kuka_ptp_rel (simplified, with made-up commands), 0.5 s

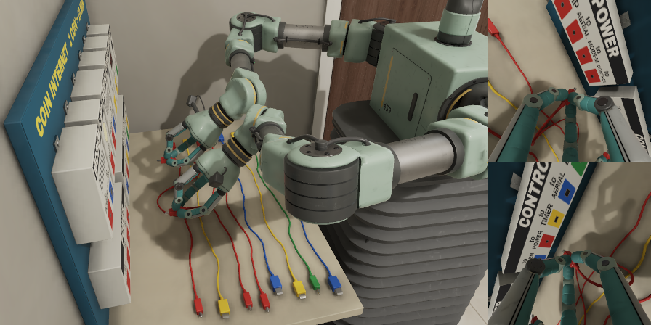R joints 92 27 -102 114 65 -98 -53, 612 -95 960, 77 -2 -64, -64 1 -77, 4, tips 0 -5 144, 12 5 146, -12 4 146. L joints 95 21 -106 114 76 -110 -35, 594 90 960, 75 16 -64, 63 12 77, 4, tips 0 5 144, 12 -4 145, -12 -5 145. Torso joints 339. Base. Camera 556 709 1504, -12 -80 -58, -99 15 0

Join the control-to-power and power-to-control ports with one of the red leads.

R: PTP_REL {A1 -1.52, A2 -1.42, A3 0.82, A4 -8.19, A5 -4.18, A6 9.30, A7 -8.98}
R: GRIP(0.0)
R: SET_thumb({thumb_x 0.0, thumb_y -1.0, thumb_z 0.5})
R: SET_index({index_x -0.9, index_y 1.0, index_z -1.0})
R: SET_middle({middle_x 1.1, middle_y 0.2, middle_z 0.0})
L: PTP_REL {A1 -1.90, A2 0.41, A3 1.30, A4 -7.05, A5 -5.90, A6 9.50, A7 -10.71}
L: GRIP(0.0)
